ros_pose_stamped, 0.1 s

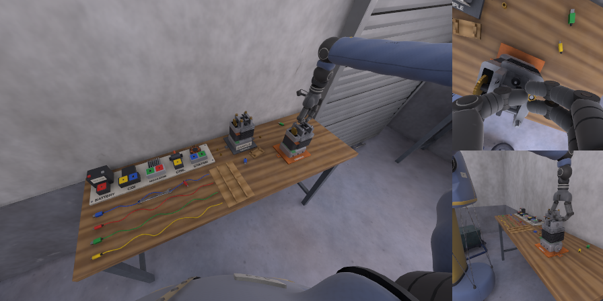R 862 -487 207, 0 0 -100, 64 -77 0, 0, tips 0 -11 158, 15 6 158, -15 10 159. Base. Head -4 47. Camera 136 -13 794, 67 -4 -74, -6 -100 0
pose: {position: {x: 0.8621, y: -0.4868, z: 0.2067}, orientation: {x: -0.940, y: -0.341, z: 0.002, w: 0.000}}
gripper: {position: 0.0000}
thumb: {thumb_x: 0.0000, thumb_y: -0.0109, thumb_z: 0.1579}
index: {index_x: 0.0152, index_y: 0.0056, index_z: 0.1584}
middle: {middle_x: -0.0152, middle_y: 0.0097, middle_z: 0.1594}
base: {forward: 0.0000, left: 0.0000, turn_left: 0.000}
head: {pan: -0.063, tilt: 0.829}

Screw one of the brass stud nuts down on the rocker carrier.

pose: {position: {x: 0.8635, y: -0.4869, z: 0.2088}, orientation: {x: -0.939, y: -0.343, z: 0.002, w: 0.000}}
gripper: {position: 0.0118}
thumb: {thumb_x: 0.0000, thumb_y: -0.0199, thumb_z: 0.1589}
index: {index_x: 0.0152, index_y: 0.0187, index_z: 0.1594}
middle: {middle_x: -0.0152, middle_y: 0.0187, middle_z: 0.1594}
head: {pan: -0.060, tilt: 0.828}
